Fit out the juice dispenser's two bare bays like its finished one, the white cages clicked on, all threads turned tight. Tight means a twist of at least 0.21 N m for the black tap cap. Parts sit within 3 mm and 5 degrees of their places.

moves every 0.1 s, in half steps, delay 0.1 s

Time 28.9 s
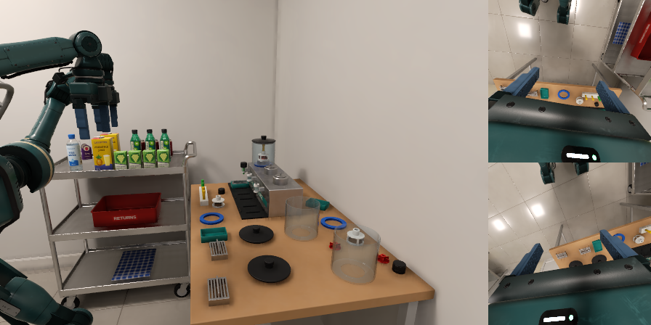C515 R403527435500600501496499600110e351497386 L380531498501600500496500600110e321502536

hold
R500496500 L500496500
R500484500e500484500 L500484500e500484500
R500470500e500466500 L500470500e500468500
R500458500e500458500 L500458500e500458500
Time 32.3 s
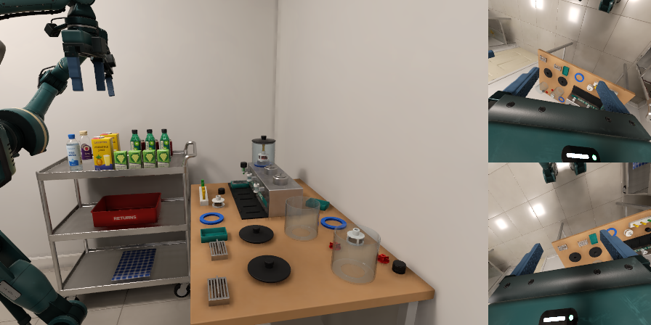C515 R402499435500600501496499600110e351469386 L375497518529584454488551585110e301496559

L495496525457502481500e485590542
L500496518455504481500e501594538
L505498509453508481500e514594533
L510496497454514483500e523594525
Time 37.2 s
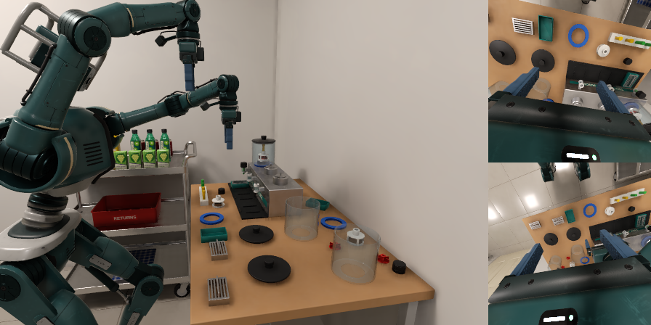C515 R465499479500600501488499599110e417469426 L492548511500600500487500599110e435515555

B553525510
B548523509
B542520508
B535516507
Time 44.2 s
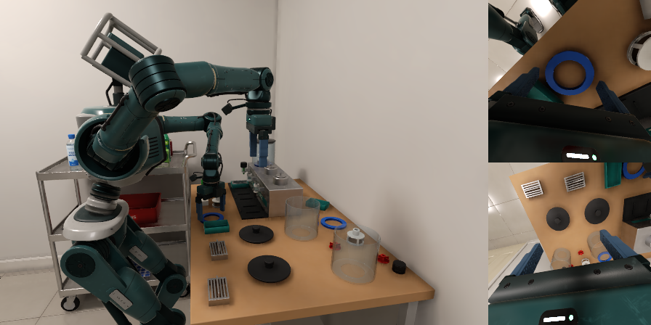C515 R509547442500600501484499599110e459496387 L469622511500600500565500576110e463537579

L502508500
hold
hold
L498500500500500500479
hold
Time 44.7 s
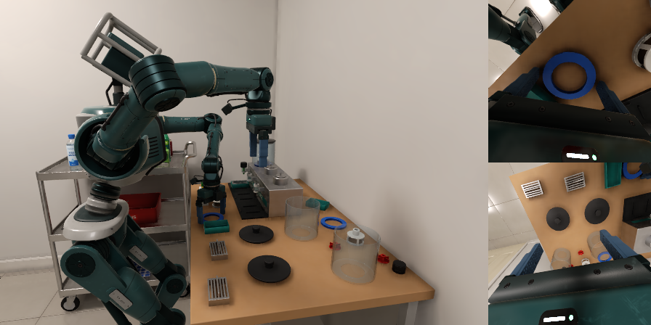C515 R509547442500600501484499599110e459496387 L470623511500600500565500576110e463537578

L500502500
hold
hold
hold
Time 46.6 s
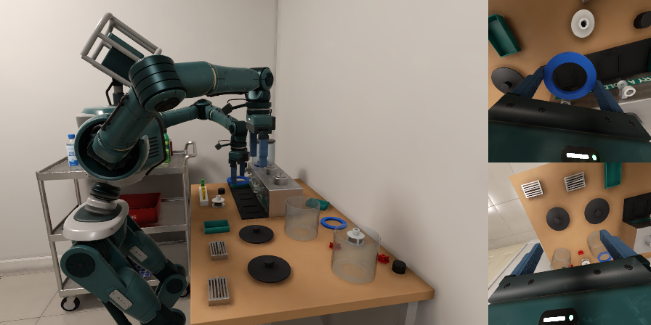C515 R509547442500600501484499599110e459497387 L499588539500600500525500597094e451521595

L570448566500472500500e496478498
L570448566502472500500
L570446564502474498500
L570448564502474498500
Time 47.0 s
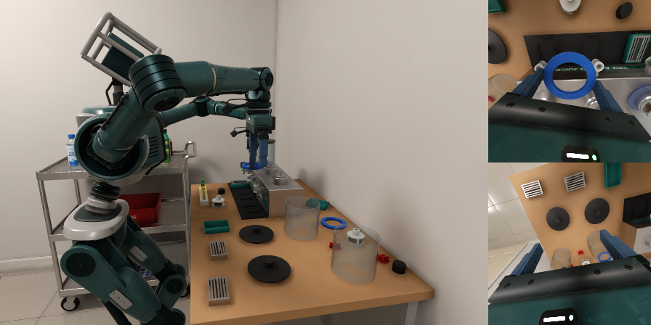C515 R509547442500600501484499599110e459496387 L516574555500600499502501600094e451518594

L570450566502472500500
L568454566502474500500
L564470559502480498500
L554494550502486498500
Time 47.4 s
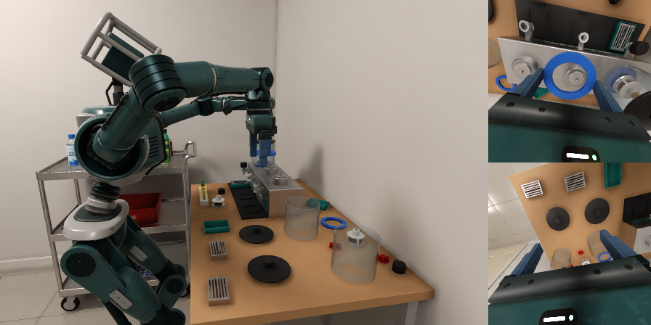C515 R509547442500600501484499599110e459496387 L530566569500600499484501599094e456517586

L534528534
L518550516e511520491
L507550505
L502538502
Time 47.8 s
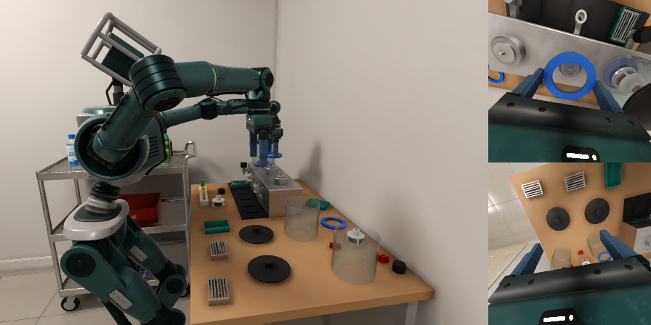C515 R509547442500600501484499599110e459496387 L534574572500600500482500598094e460521583

L500522500
hold
hold
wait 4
L498514500
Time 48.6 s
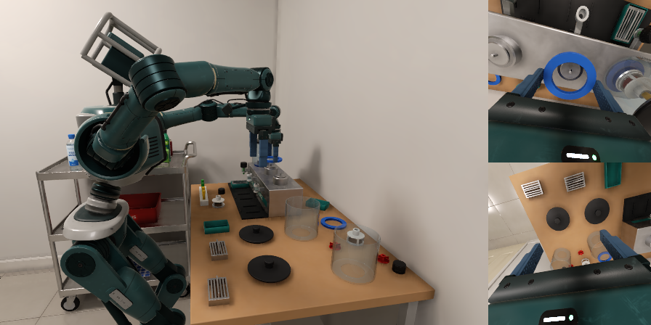C515 R509547442500600501484499599110e459496387 L534577572500600500483500598094e460523584

L496530500
L496540500
L498540500
L498540498
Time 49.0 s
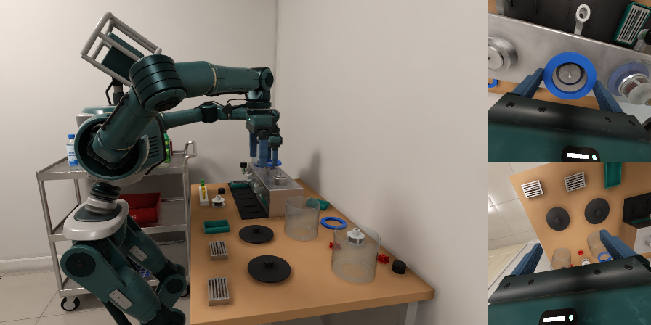C515 R509547442500600501484499599110e459496387 L533583573500600500482500598094e459526585

L498540498
L500534500
L500526500
L500514500
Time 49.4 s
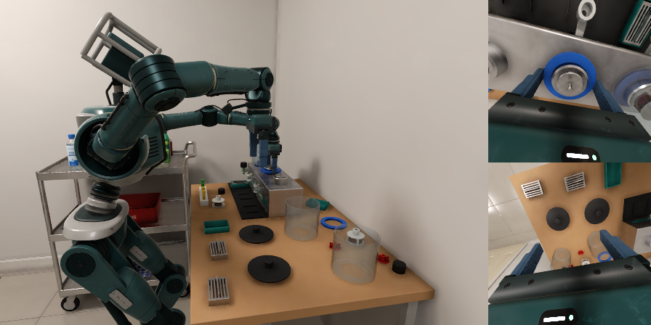C515 R509547442500600501484499599110e459496387 L533592572500600500482500598094e459530586

hold
hold
L500500500500500500516
hold
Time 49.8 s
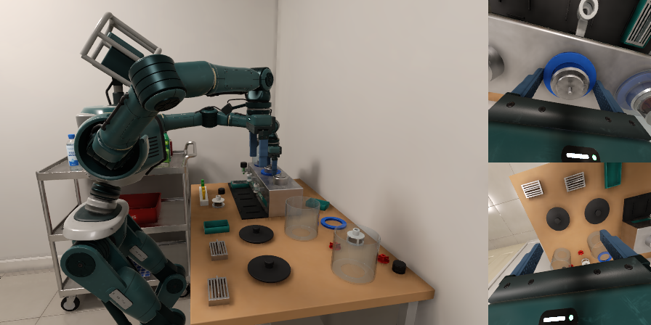C515 R509547442500600501484499599110e459496387 L533593572500600500483500598100e459530586

hold
hold
hold
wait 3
L500480500e500484498
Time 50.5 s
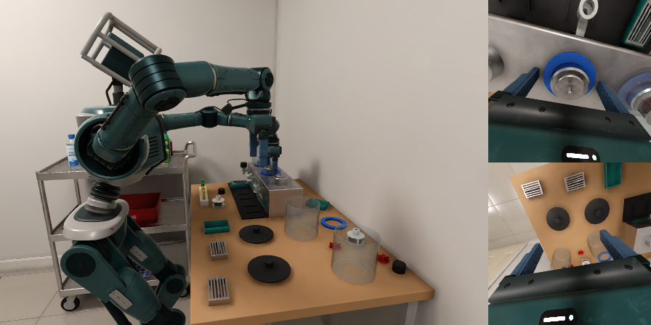C515 R509547442500600501484499599110e459496387 L533593572500600500482500598110e459530586

L500458500e500476498
L500436500e496468498
L498426500500500500466e498462496
L493430489
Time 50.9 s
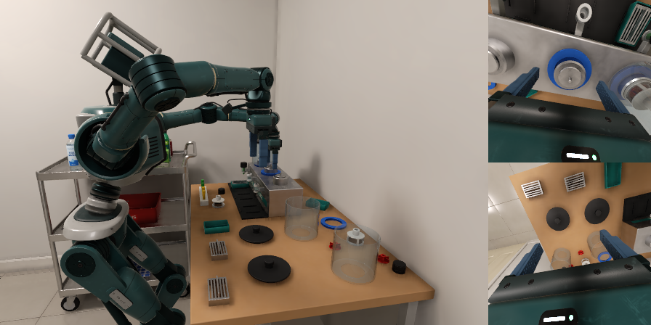C515 R509547442500600501484499599110e459496387 L533580572500600500483500598107e459523585

L483448474500500498500
L466474454502498496500
L454498435501498494500
L446518424501500492500
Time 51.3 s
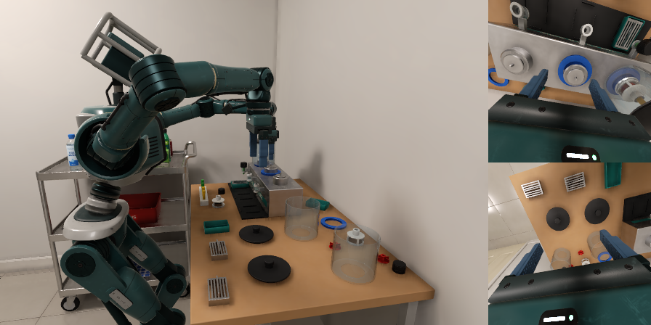C515 R509547442500600501484499599110e459496387 L526573562504600501482500598076e455518590

L444530422501500490500
L444536420501498490500e489492511
L444536420501498492500e496492500
L444534420501500492500e503496494
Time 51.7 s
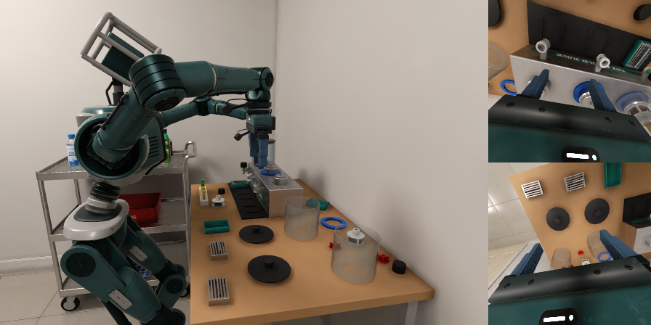C515 R509547442500600501484499599110e459496387 L513581543513599503481499598076e452517593

L444534422501500492500e509500489
L444534424501498492500e514496480
L444536424501498492500e519496472
L444534422501498490500
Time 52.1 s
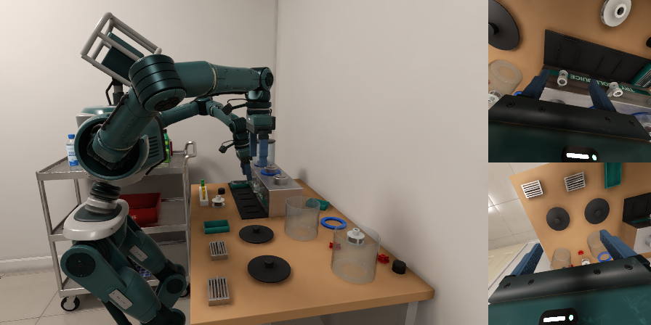C515 R509547442500600501484499599110e459496387 L502588528519598505480499598076e455516588

L444534422501498490500
L444534424501500492500
L444534424501500492500
L444536422501498492500e533508423
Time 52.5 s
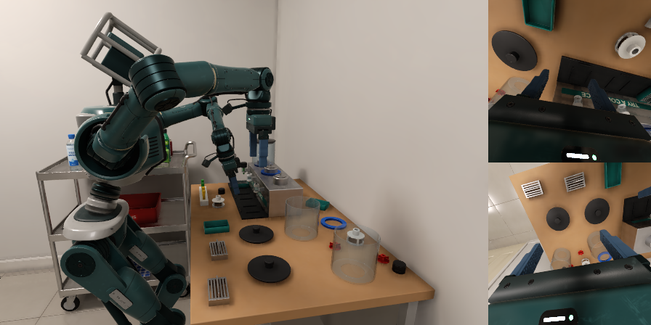C515 R509547442500600501484500599110e459496387 L488597508527596506479500598076e462517576

L446536424501498490500e530508416
L449536426501498492500
L449536430501500494500
L461538444
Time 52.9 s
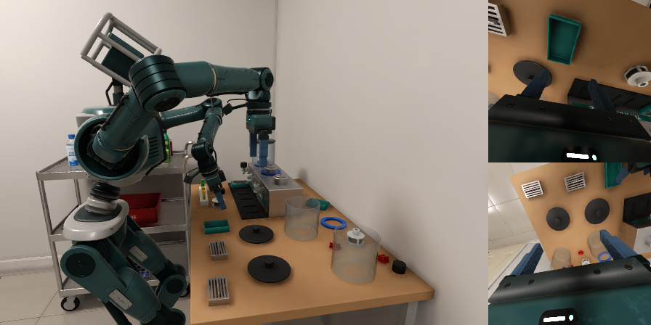C515 R509547442500600501484499599110e459496387 L478604493533594507478500598076e468521557

L473538463
L486536482
L495530495
L500516500
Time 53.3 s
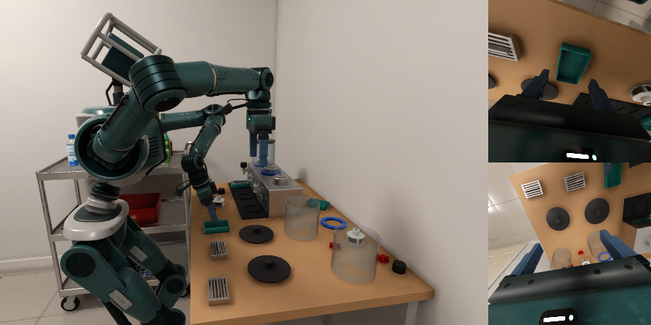C515 R509547442500600501484499599110e459496387 L475612488533594507478500598076e470527550

L500506502
hold
hold
hold
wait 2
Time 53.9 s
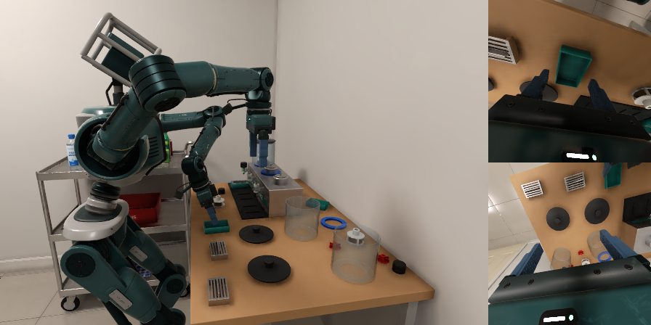C515 R509547442500600501484499599110e459496387 L475613488533594507479500598076e470527550

L498516500
L496534500500502500500e503514490
L496538498
L498530500
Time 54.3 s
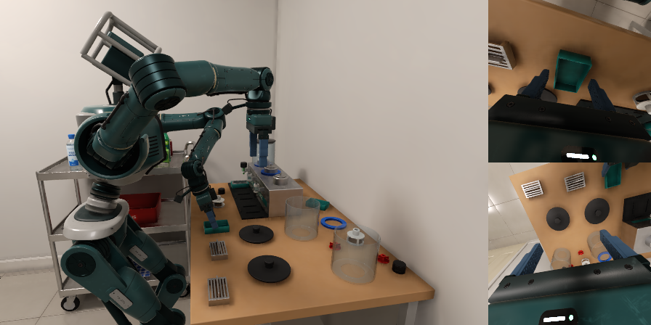C515 R509547442500600501484499599110e459495386 L474618488533594507479500598076e470530548

L498518500
hold
hold
L500500500500500500477
hold
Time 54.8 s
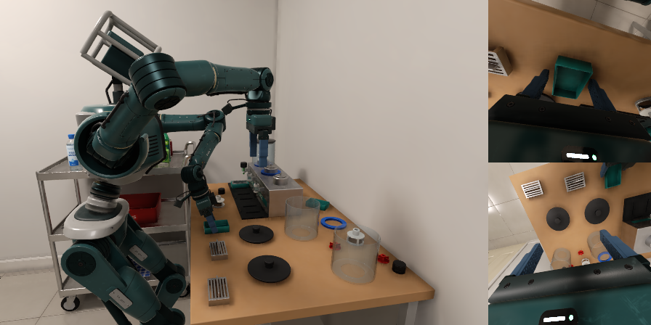C515 R509547442500600501484499599110e459496386 L474621488533594507479500598076e470532548

hold
hold
hold
hold
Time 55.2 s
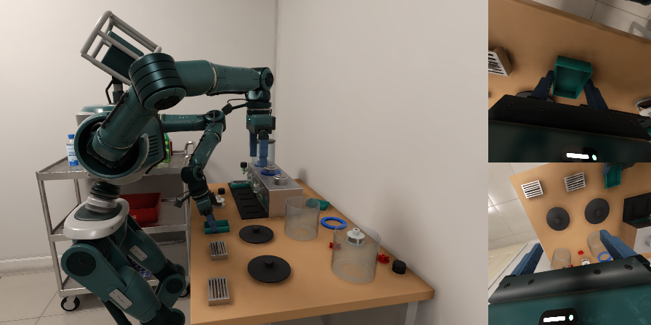C515 R509547442500600501484499599110e459496386 L474621488533594507479500598057e470532548

L500500500500500500495
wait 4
L500478502
L501456506
L503438526
L506430548
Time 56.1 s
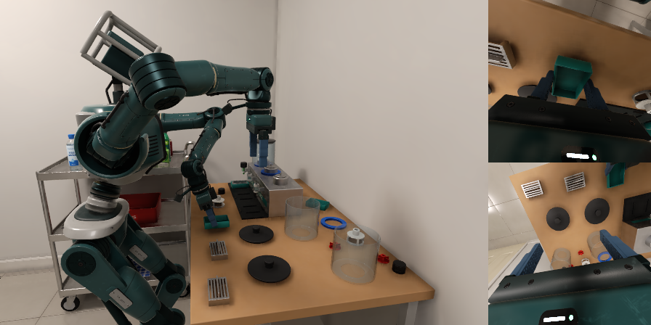C515 R509547442500600501484499599110e459496386 L474612491533594507480500598057e470526552

L509436571500502500500e479446579
L511450589e469448594
L512462599e460462602
L513470603e450472607
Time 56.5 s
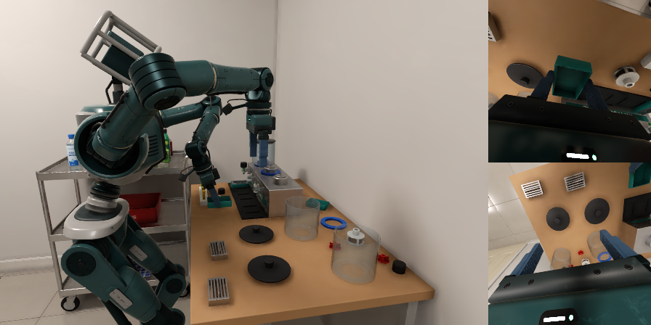C515 R509547442500600501484499599110e459496386 L476600509534594506481500598057e463516573

L515480603e444480602
L515490603500502500500e434490603
L513500605e429502593
L513512605e426510588
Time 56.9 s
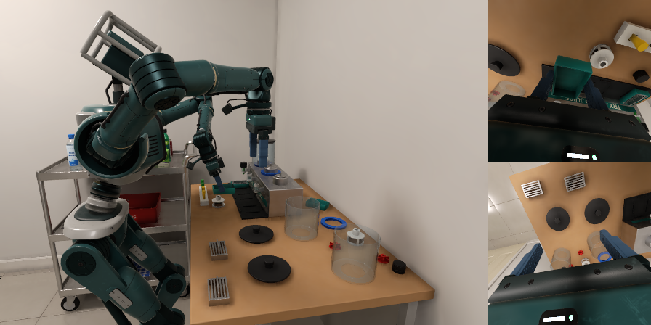C515 R509547442500600501484499599110e459496386 L480598536534594506482501598057e448513596

L515520603e424532584
L516528599500502500500e419560580
L521540592e427562565
L526550583502500498500e447556541
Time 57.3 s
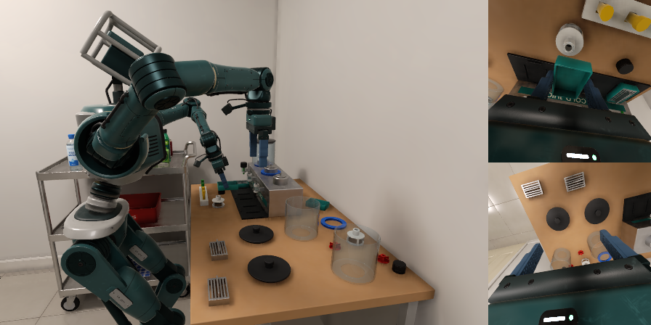C515 R509547442500600501484499599110e459496386 L483604555533594505483501598057e431524613

L533552558502500498500e476546519
L538548534e500532504
L547532519e521516489
L550516512e525504487
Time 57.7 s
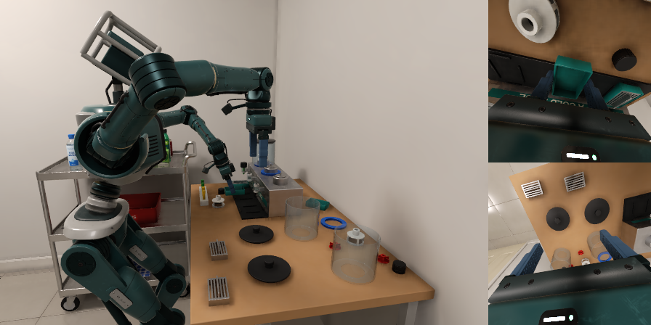C515 R509547442500600501484499599110e459496386 L491614565533594506483500598057e430531614

L547506508
L535506504
L518502502
hold
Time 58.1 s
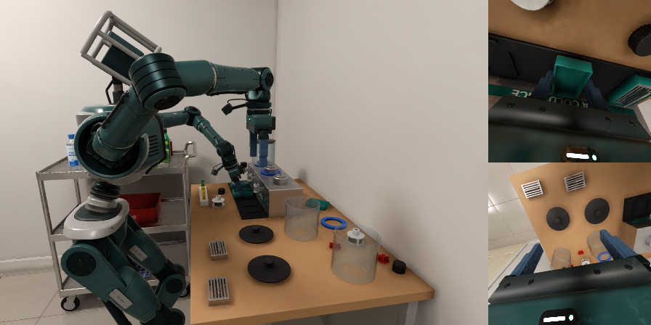C515 R509547442500600501484499599110e459496386 L499615566534594506483500598057e434531612

hold
hold
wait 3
L508506503
L513510506
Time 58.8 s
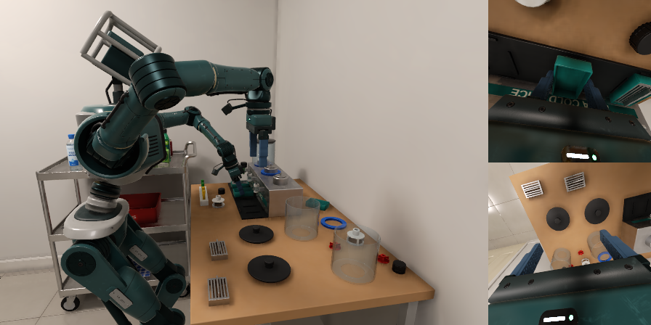C515 R509547442500600501484499599110e459496386 L500616567534594506483500598057e434532612

L511514507
L506514503
L502508502500498500500
hold
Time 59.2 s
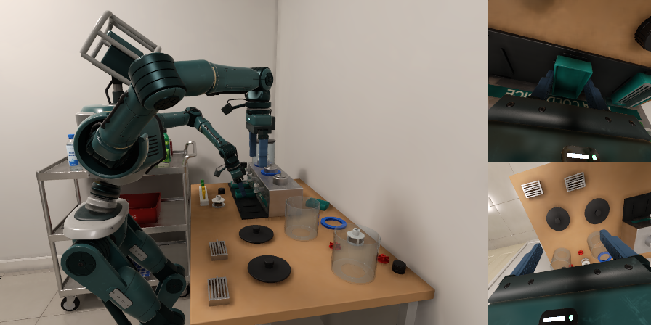C515 R509547442500600501484499599110e459496386 L501617568534594507482499598057e436532611

L500508500
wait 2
R502500500 L500502500
L500498498
hold
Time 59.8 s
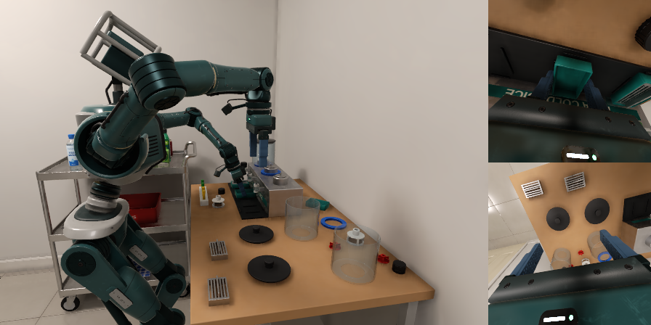C515 R509547442500600501484499599110e459496386 L501617567534594506482500598057e435532611

hold
L500504500
L500510500
hold
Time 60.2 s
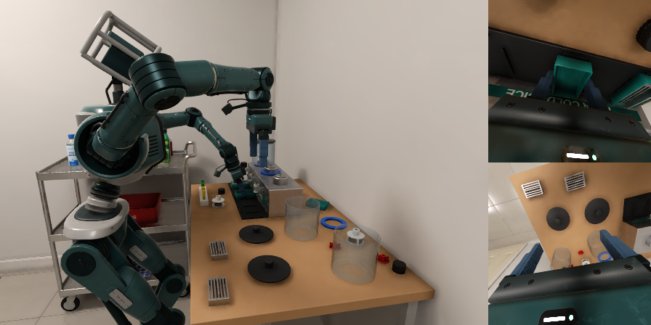C515 R509547442500600501484499599110e459496386 L501618567534594506482500598057e436533611

hold
hold
L500500500500500500519
hold
hold
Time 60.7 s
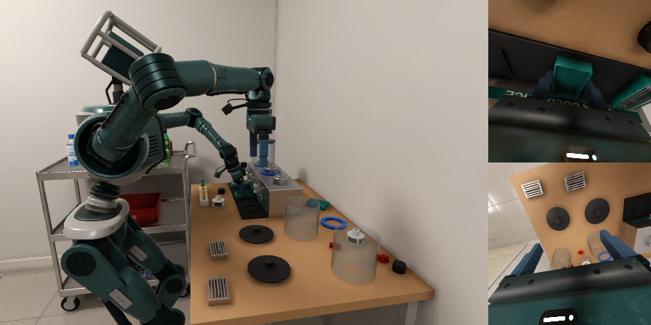C515 R509547442500600501484499599110e459496386 L501618567534594506482500598063e436533611

hold
hold
hold
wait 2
L486486498
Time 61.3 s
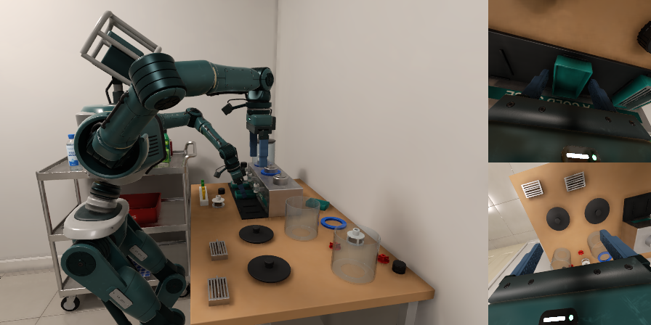C515 R509547442500600501484499599110e459496386 L501619567534594506482500598076e436533611

L471470493
L466464486
L469468474500502500460e491482505
L475474447500516500460e513482490
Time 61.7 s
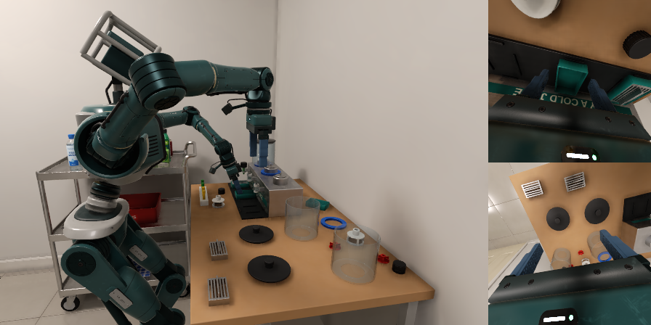C515 R509547442500600501484499599110e459496386 L495612564534594506482500598071e432530613

L482480418500530500460e534484478
L486484399500540500460
L485488393500546500500
L485488393500546502500
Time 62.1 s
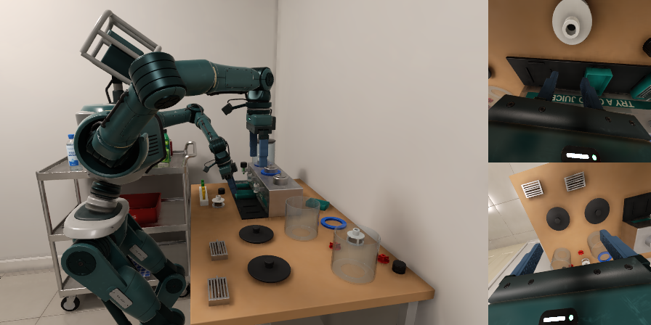C515 R509547442500600501484499599110e459495386 L491608543535594497511500599035e441528607

L487488391498546500500e554488449
L489488391498546500500
L487488391500546500500
L487488391498548500500
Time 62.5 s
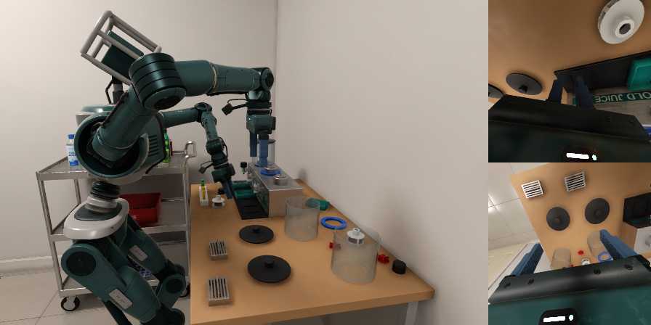C515 R509547442500600501484500599110e459496386 L488605515530594484549500587022e454526594

L487488393498548500500e544492434
L485488393500546500500e543490424
L485486393500546498500e539496421
L487486393498546498500e533500421
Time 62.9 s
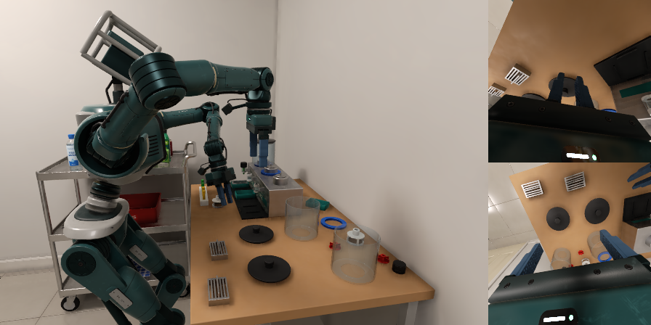C515 R509547442500600501484500599110e459496386 L485602494523594475574499567022e463525577

L487488393498546500500
L485488393498546500500
L485490393498546500500
L485500397500544498500
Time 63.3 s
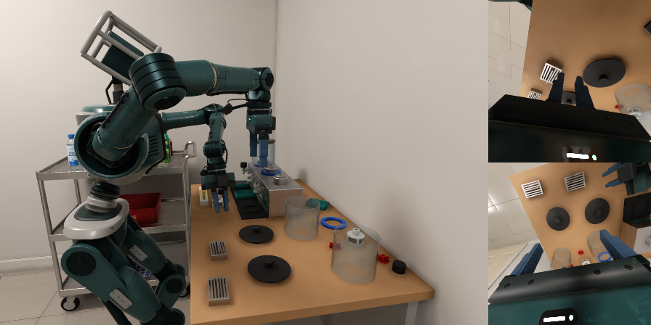C515 R509547442500600501484500599110e459496386 L482600470512594468593500537022e469527559

L486512403500538498500e510522414
L491532427498522500500e504526433
L494550454498508500500
L498548480
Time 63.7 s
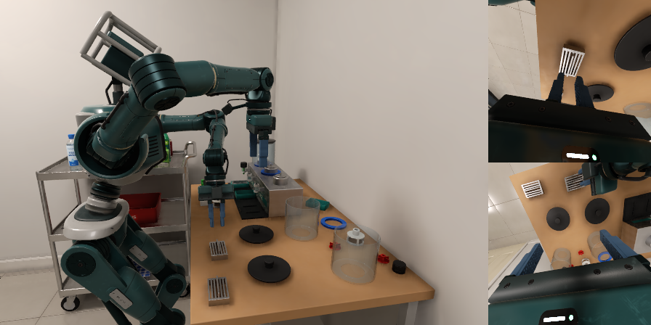C515 R509547442500600501484499599110e459496387 L480607453506594466598501519022e470533543

L500536496
L500520502
hold
hold
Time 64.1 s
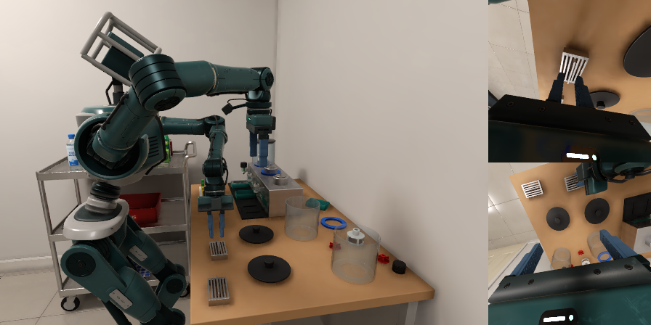C515 R509547442500600501484499599110e459496387 L480612453506594466598500519022e470536542

L500500500
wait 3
L502514500
L504528500
L504530498
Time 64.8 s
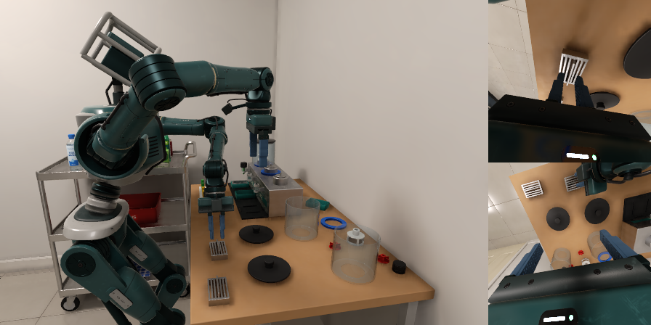C515 R509547442500600501484499599110e459496387 L480615453506594466598500519022e470539542

L504524500
hold
L500504500
L500500500
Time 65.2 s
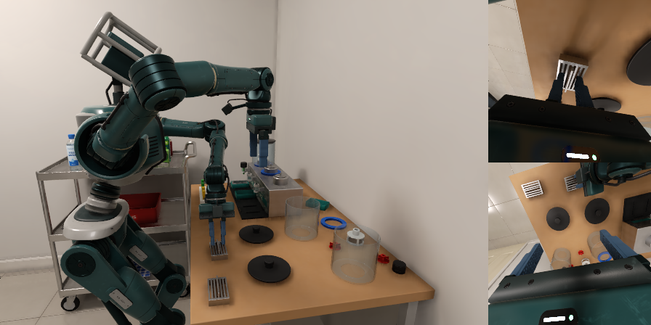C515 R509547442500600501484499599110e459496387 L480618453506594466598500519022e470541541

L500500500500500500478
hold
hold
hold
hold
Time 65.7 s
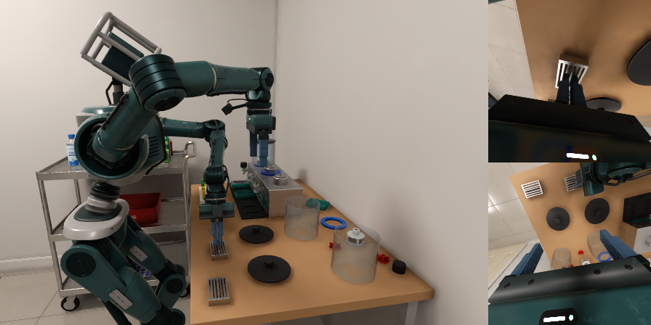C515 R509547442500600501484499599110e459496387 L480618453506594466598500519003e470541541

hold
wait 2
L500484504
L502468514500498500500
L503462540500488500500e503462538
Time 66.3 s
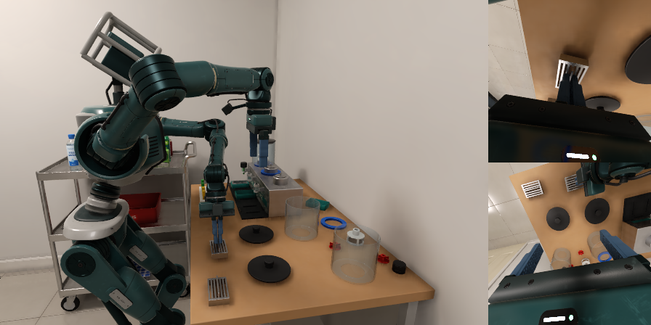C515 R509547442500600501484499599110e459496387 L481614454507594466598500520003e470539543

L504464568500476500500
L509464588500464500500
L510468598502456502500
L509470604502454502500e482460585
